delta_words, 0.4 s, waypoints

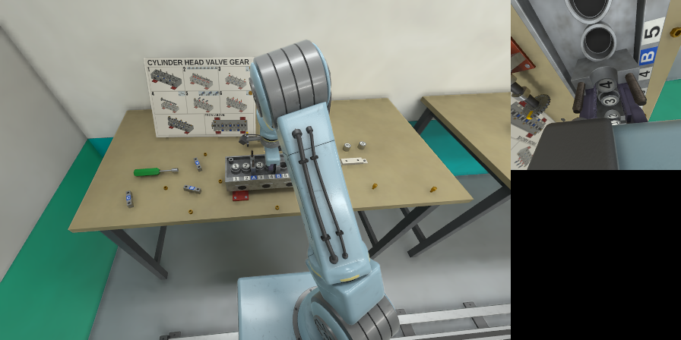R 50 578 533, 0 100 0, 7 0 -100, 27. Base. Camera 672, 0 76 64, 100 0 0

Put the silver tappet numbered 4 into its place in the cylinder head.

R down 1 tipaway 0 open 15 B500500500
